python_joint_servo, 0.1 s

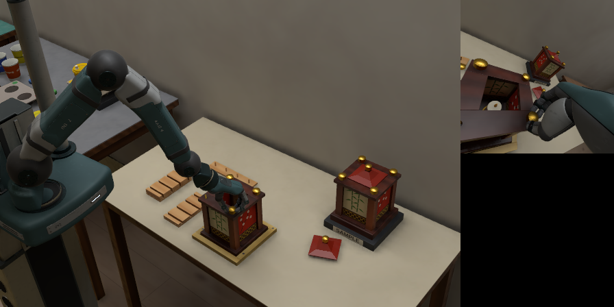R joints -48 40 119 -16 3, 394 401 188, -2 2 -100, 70 72 0, 16, tips 15 32 123, 24 64 125, 6 63 124. Torso joints 753. Base. Camera 1258 -616 1361, -52 62 -59, 80 60 -7
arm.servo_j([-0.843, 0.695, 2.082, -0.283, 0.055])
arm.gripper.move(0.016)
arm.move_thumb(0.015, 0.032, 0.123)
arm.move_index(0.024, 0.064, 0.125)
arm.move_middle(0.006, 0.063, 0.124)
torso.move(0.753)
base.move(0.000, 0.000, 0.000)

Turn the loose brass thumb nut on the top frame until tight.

arm.servo_j([-0.829, 0.702, 2.108, -0.339, 0.299])
arm.gripper.move(0.001)
arm.move_thumb(0.019, 0.058, 0.113)
arm.move_index(0.022, 0.051, 0.120)
arm.move_middle(0.006, 0.051, 0.119)
